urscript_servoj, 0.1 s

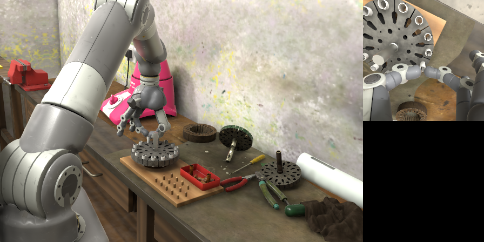R joints -42 43 17 78 -33 71 -80, 456 515 75, 0 0 -100, -50 86 0, 4, tips 0 -16 158, 30 96 175, 0 11 160, -30 95 176. Torso joints 633. Camera -4 -672 611, 41 84 -35, 91 -42 5
servoj([-0.7294, 0.7581, 0.2908, 1.3582, -0.5706, 1.2458, -1.3890])
rq_move(248)
set_thumb([0.000, -0.016, 0.158])
set_index([0.030, 0.096, 0.175])
set_middle([0.000, 0.011, 0.160])
set_ring([-0.030, 0.095, 0.176])
set_torso([0.633])

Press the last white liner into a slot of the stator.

servoj([-0.7288, 0.7631, 0.2908, 1.3638, -0.5687, 1.2326, -1.3825])
rq_move(255)
set_thumb([0.000, -0.011, 0.155])
set_middle([0.000, 0.003, 0.156])
